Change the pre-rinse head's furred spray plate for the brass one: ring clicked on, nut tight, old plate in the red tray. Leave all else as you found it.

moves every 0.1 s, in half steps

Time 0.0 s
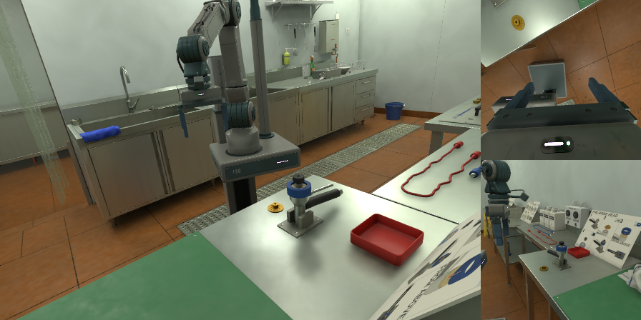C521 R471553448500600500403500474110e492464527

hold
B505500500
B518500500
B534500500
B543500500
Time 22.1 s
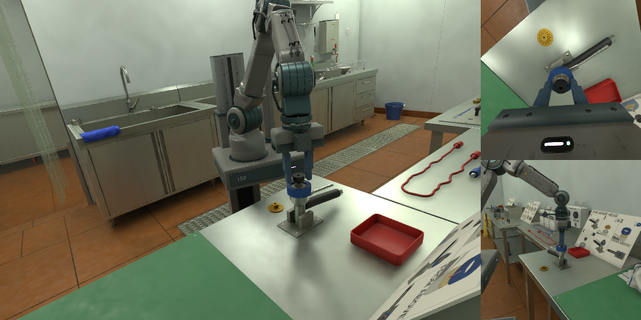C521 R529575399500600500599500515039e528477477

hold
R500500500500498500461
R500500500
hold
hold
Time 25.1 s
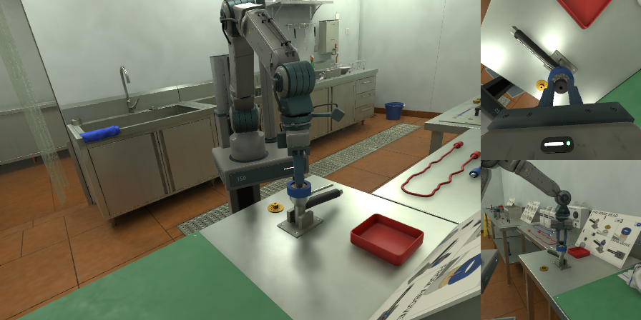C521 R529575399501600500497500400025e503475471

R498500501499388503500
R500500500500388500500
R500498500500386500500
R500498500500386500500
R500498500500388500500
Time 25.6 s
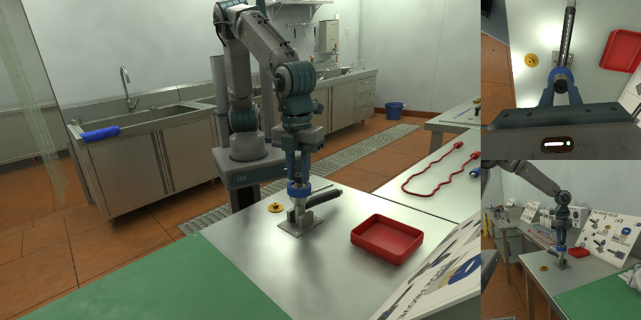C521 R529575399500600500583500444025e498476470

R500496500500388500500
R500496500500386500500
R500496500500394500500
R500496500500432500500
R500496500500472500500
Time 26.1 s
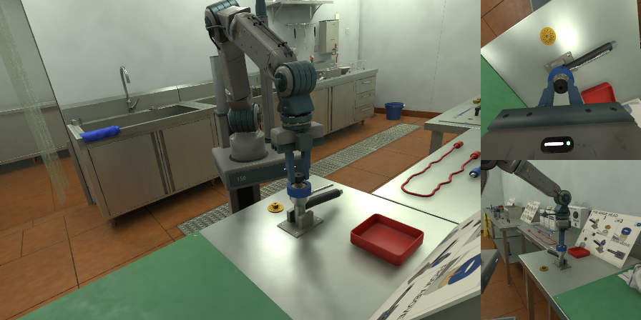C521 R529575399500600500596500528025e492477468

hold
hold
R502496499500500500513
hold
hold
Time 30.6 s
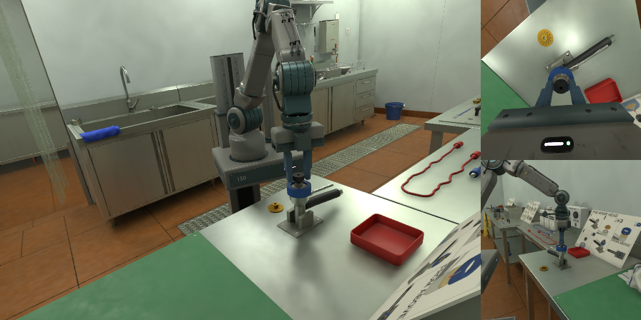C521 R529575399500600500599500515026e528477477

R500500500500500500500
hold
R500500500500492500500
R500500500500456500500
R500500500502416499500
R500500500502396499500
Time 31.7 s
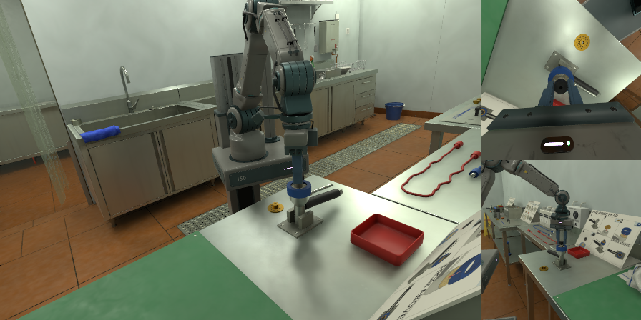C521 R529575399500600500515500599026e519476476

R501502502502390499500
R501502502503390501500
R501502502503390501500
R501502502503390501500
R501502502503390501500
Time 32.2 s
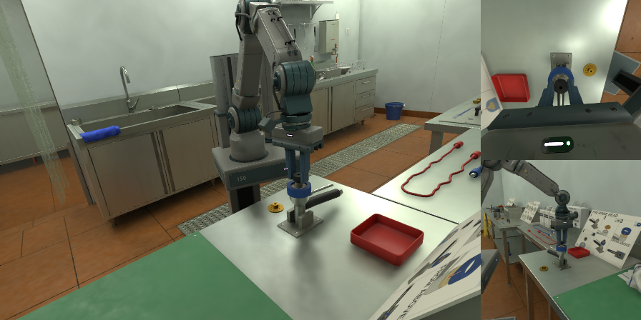C521 R529574398500600499427501568026e514475475

R501502502503390501500
R501502502503390501500
R499502503503390501500
R499502503503390501500
R499502503501390502500
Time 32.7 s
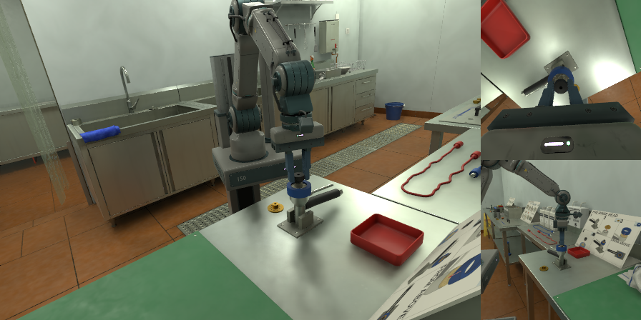C521 R529574398501600499403501477026e509475473

R499502503501390502500
R499502503501390502500
R499502503501390502500
R499502503501390502500
R499502503501390502500
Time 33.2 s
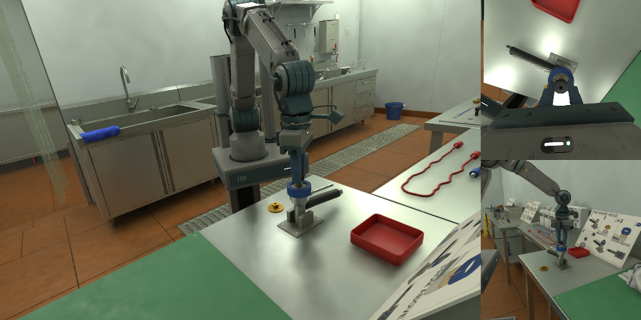C521 R529574399501600500465500407026e504475472

R498502501499390503500
R498500501499390503500
R498500501501388502500
R498500501500388500500
R498500501500390500500
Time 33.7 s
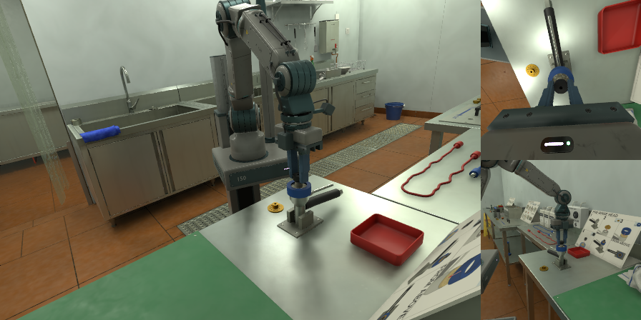C521 R529574399500600500558500419026e500476471

R500498500500390500500
R500498500500390500500
R500498500500390500500
R499496498500394500500
R499498498500416500500
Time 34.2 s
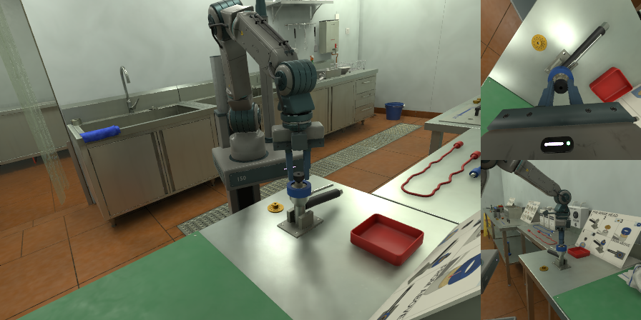C521 R529574399500600500600500502026e494477469

R500500500500438500500
R500500500500450500500
R500502500502452499500e453516481
R500500500501462497500e432526473
R499498498499480498500
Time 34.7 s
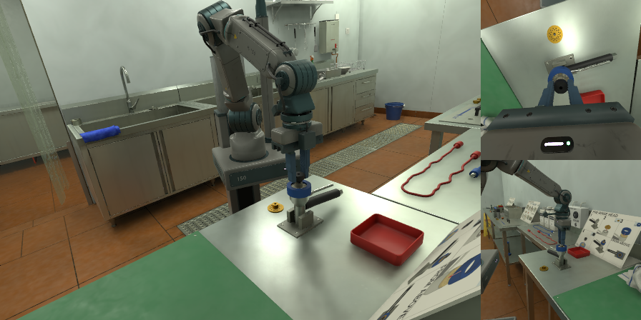C521 R529574399500600500588500547026e485480466

hold
hold
hold
R500486500502508499500e488502498
R498474496500522500500e485502500
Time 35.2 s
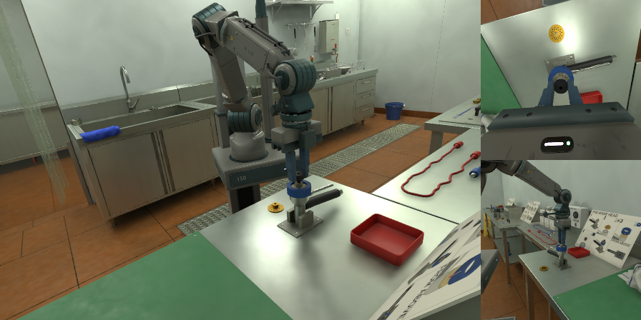C521 R529573399500600500588500548026e483480465

R489468481500556500500
R481472467500588500500
R479482457500606500500
R476496456500610500500
R476508456500610500500
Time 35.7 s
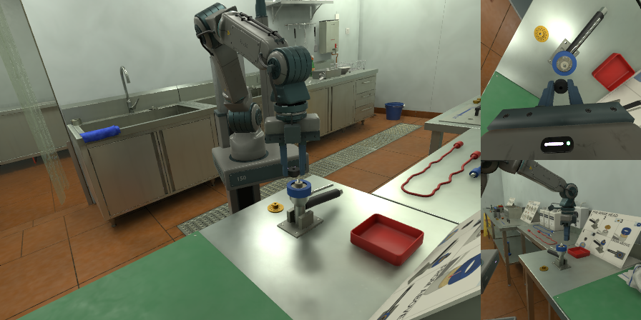C521 R525567391500600500597500477026e485481464

R477514458499610503500
R479518461499612503500
R481524467498612501500
R483530470500612500500
R484532472500610500500
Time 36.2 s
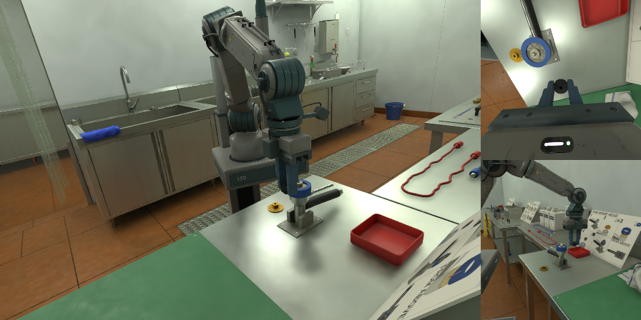C521 R520572381500600500534500406026e491484458

R487536475498610501500
R488540477498610501500
R490544482500612500500
R493546483500612500500
R493550490498610501500
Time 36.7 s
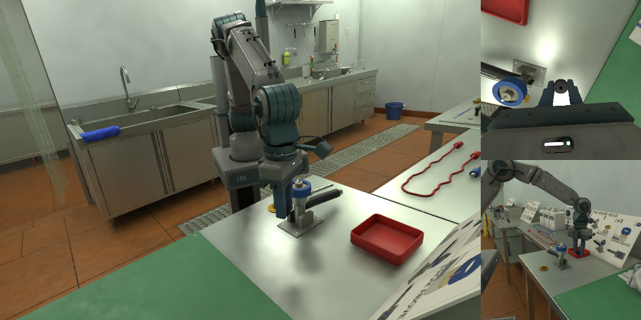C521 R517583376500600500440500420026e497488453

R496554491498606501500
R497564497500586500500
R499572498500560500500
R498570501500532500500
R500562500
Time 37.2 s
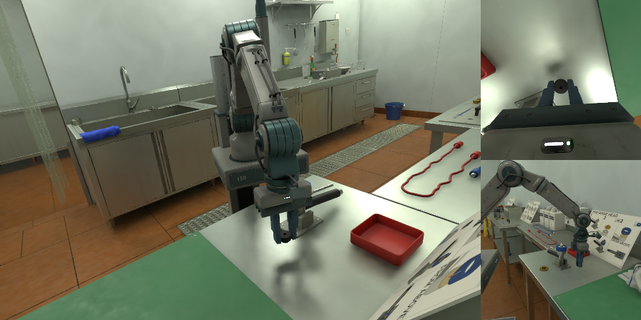C521 R516599374500600500404500474026e503494447

R500546500
R500528500
hold
hold
R501508502501500502520
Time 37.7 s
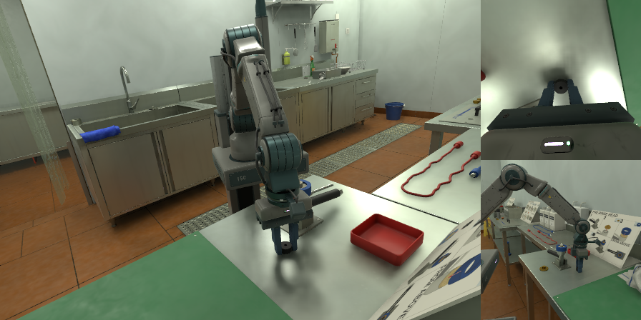C521 R516605374500600500403500474026e503496444

hold
R498508501500500500500
hold
R497498499
R499482498
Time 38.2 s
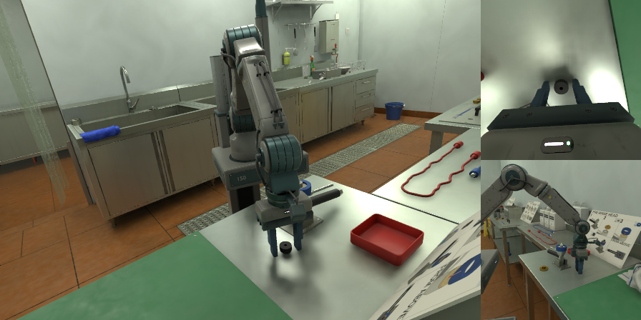C521 R516606374500600500403500474046e503497444

R500458500500500500533
R501428502
R501410502
R505398507
R511396519
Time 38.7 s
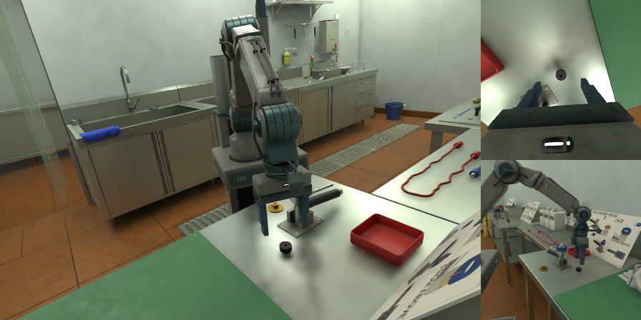C521 R516588375500600500403500475079e503489451

R520404537
R527416553
R536438569
R543460579
R542494578
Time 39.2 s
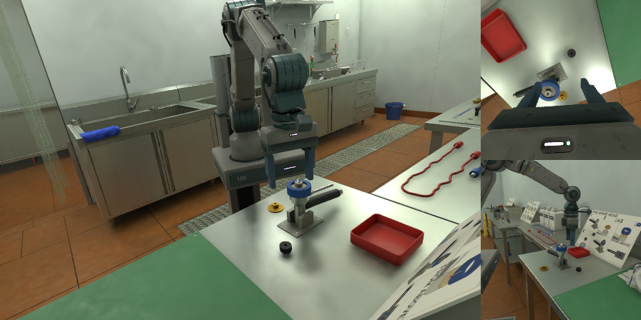C521 R524569389500600499403500474079e505477468

R536524567
R520548541
R509558516
R501552502
R500540500
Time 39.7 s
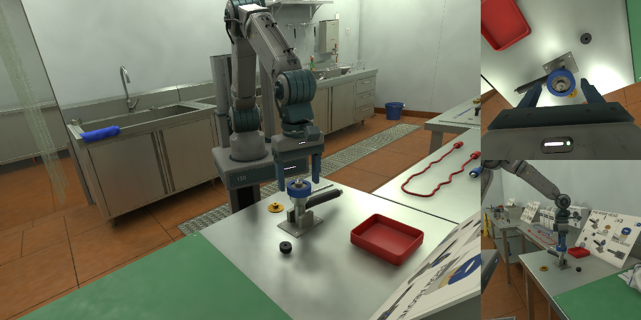C521 R529580399500600500403500474079e506476470

R500520500
hold
hold
hold
R499500498500500500460
R500500500500500500460
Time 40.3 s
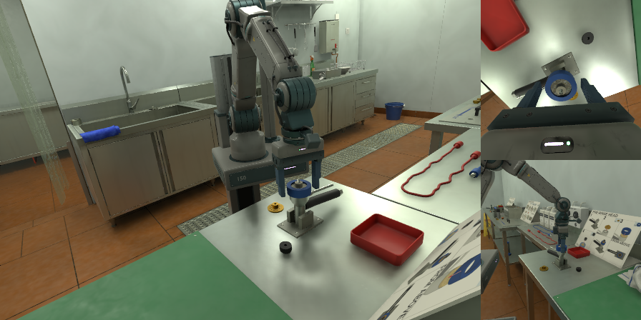C521 R529583399500600500403500474067e507477469

R500500500500500500460
R500500500500500500490
R500494500500500500490
R500484500500500500490
R500464500
R498450501
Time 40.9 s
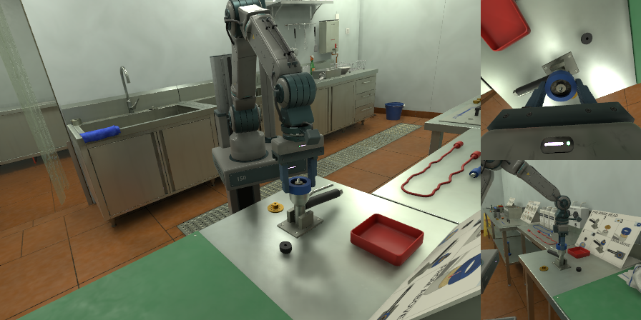C521 R529579399500600500403500474057e506476470

R490442498
R472444497
R444460492
R414482487
R395512484
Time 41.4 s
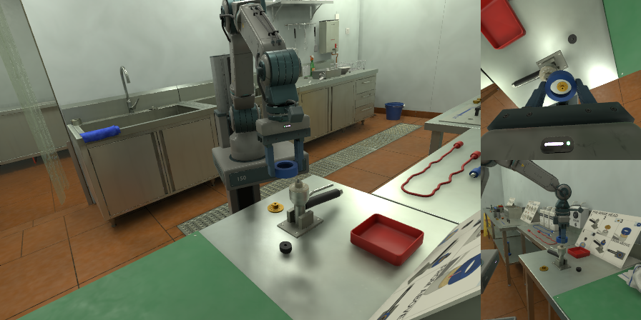C521 R519568397500600500403500474057e503473475

R393538483
R407562486
R425584489
R449600492
R471610497
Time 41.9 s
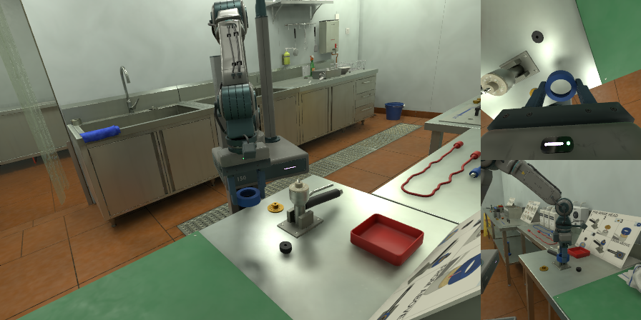C521 R497585394501600500403501474057e496478466

R487604499
R496590500
R500564500
R500540500
R500518500
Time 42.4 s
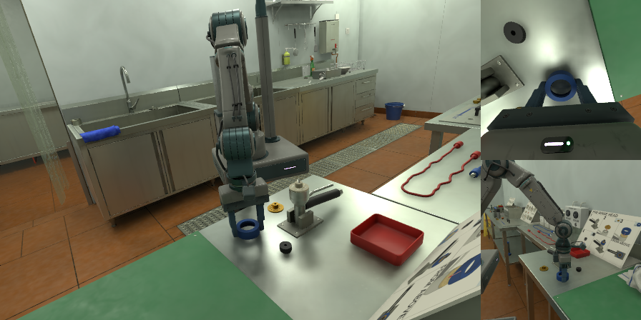C521 R495605393500600500403500474057e495485456

hold
hold
R500504500500500500516
hold
R500502500
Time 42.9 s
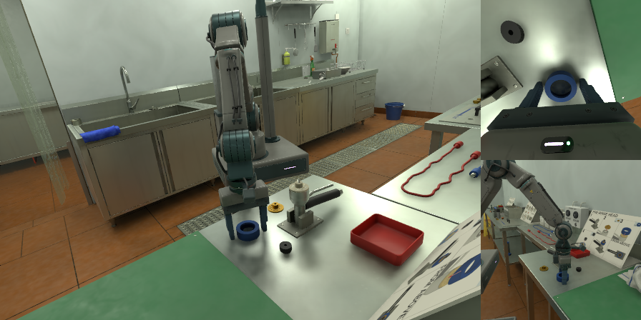C521 R495606393501600500403500474073e495486455

hold
R500488500
R500470500
R502440499
R502416499
R509398500500500500466
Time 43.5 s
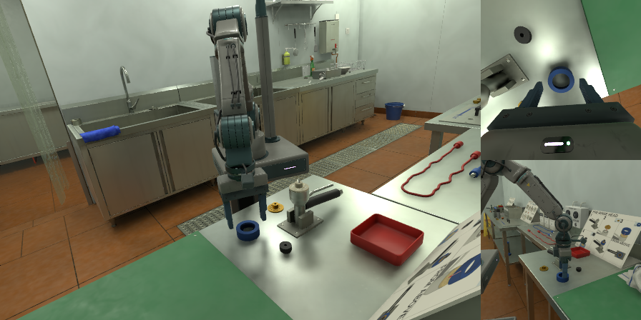C521 R496595393500600500403500474073e495481461

R519394503
R539400505
R559412510
R579430512
R593450514
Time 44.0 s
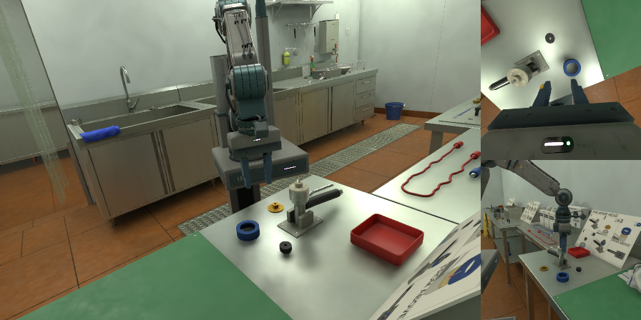C521 R507572395500600500403500474039e499474473

R600474514
R600498515
R582520513
R549540507
R519548503
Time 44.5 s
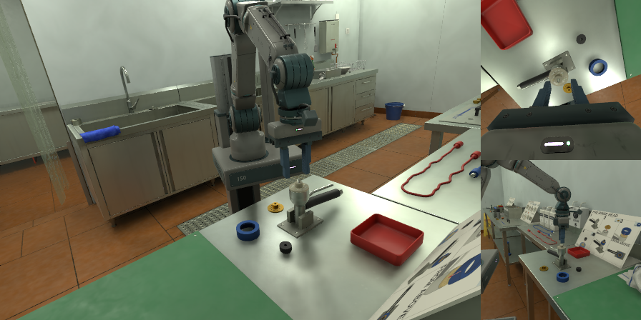C521 R528572399500600500403500474039e506474473

R504542500
R502526499
R500512500
hold
hold
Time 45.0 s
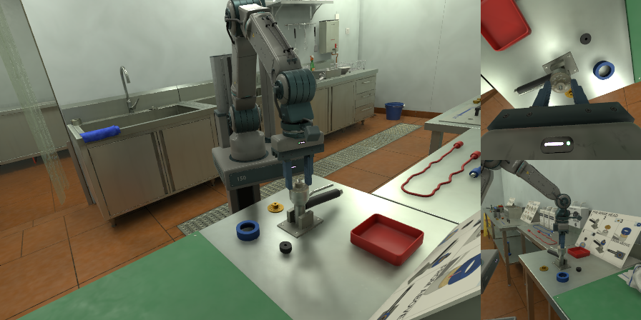C521 R529579399500600500403500474039e507476471

hold
R500500500500500500461
hold
hold
hold
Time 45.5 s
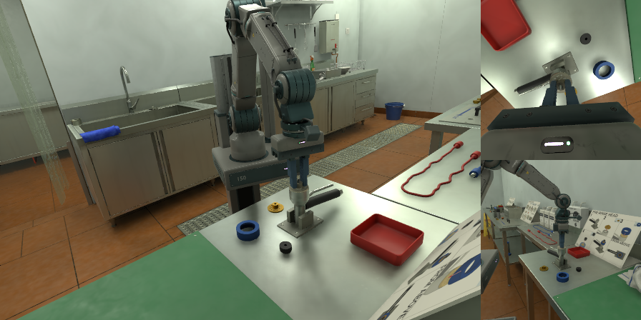C521 R529578399500600500403500474016e507476471

R500490500
R500472500
R502456499
R507450497
R528454484
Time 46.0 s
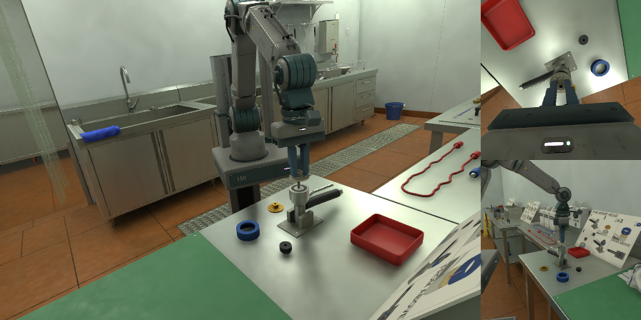C521 R530570398500600500403500474016e506474474

R557466465
R583484449
R595500442
R597514443
R595528443
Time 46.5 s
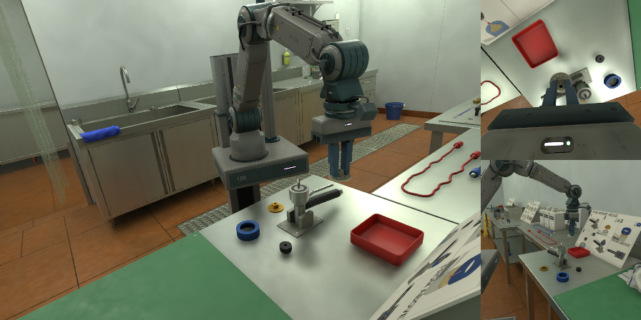C521 R552568385500600501403500474016e515482462

R593544447
R585560450
R569576459
R550590470
R529586481
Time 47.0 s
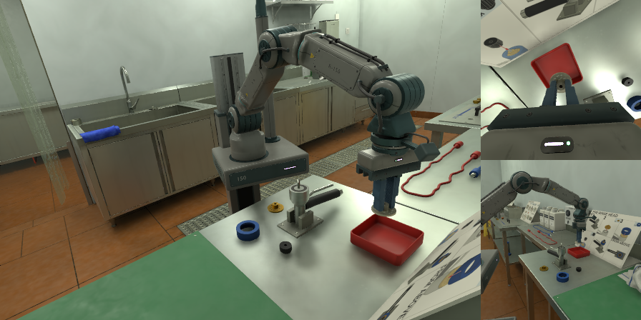C521 R570586375500600501403500474016e528500448

R512568493e508532477
R501540497498500501500e499516487
R498518501
hold
hold
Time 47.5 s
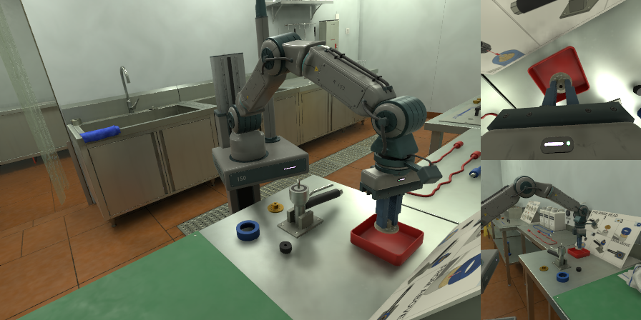C521 R570594374500600500403500474016e529504444

hold
hold
R500514500
R500530500
R500544500
R500542500
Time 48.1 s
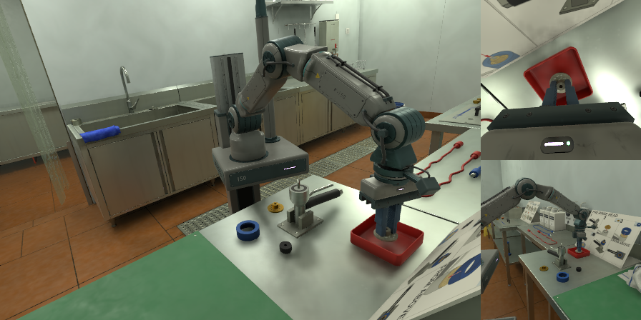C521 R570600374500600500403500474016e529506443

R498532501
R500520500
R500510500
hold
hold
R500504500500500500518
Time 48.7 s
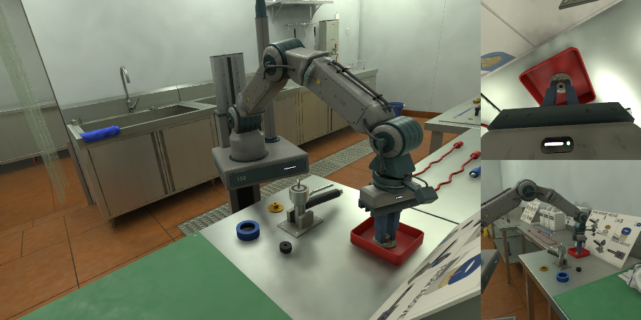C521 R570603374500600500403500474016e530508442

hold
hold
hold
R500488500
R500466500
R500436500
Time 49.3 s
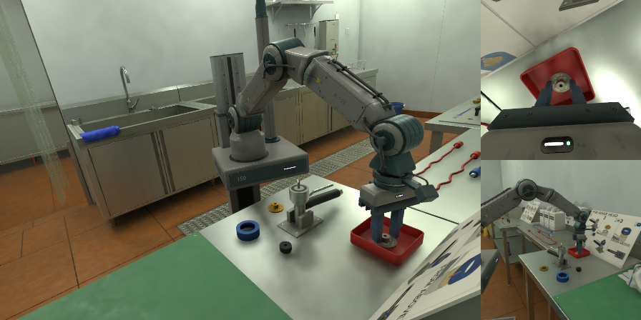C521 R570601374500600500403500474034e530507443

R500410500
R496398502
R491404508
R473420523500500500506
R446438545
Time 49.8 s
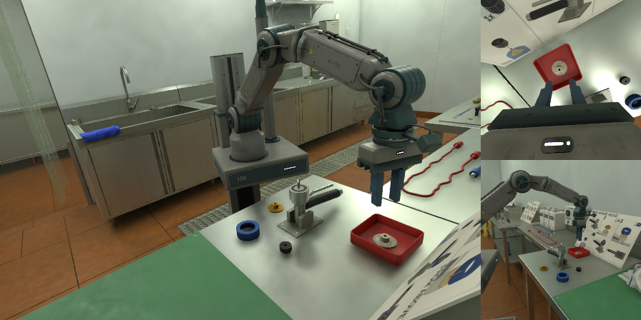C521 R568579376500600500403500474040e526497449

R422454562
R413468570
R414480572
R413488575
R411492576
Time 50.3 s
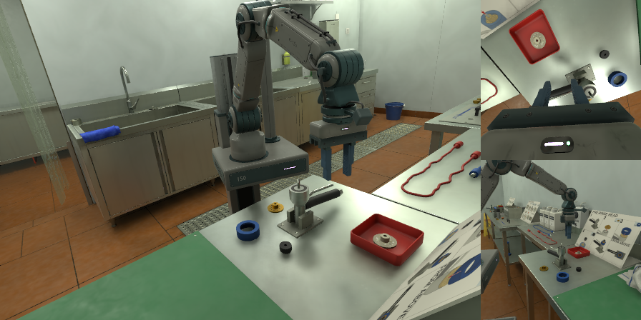C521 R547571393500600499403500474040e513479467

R410496574
R410502574
R413506575
R414514574502500499500
R418524568
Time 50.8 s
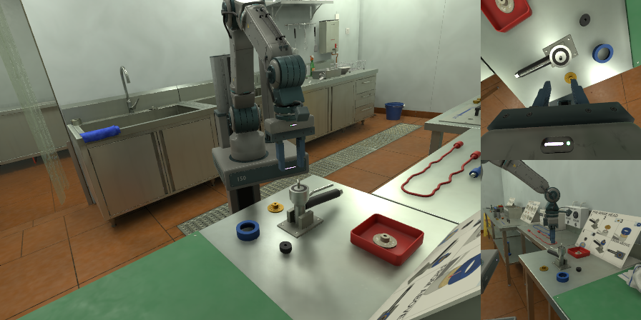C521 R524572413500600499403500474040e504469485

R435540552
R465556530
R488574512
R497592503
R498590501
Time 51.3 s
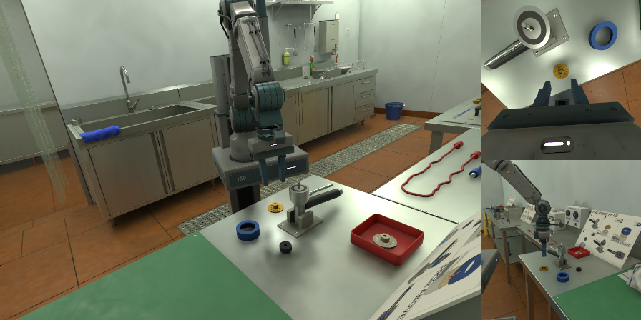C521 R515588420500600500403500474040e502470483

R500572500
R500542500
R500518500
hold
hold
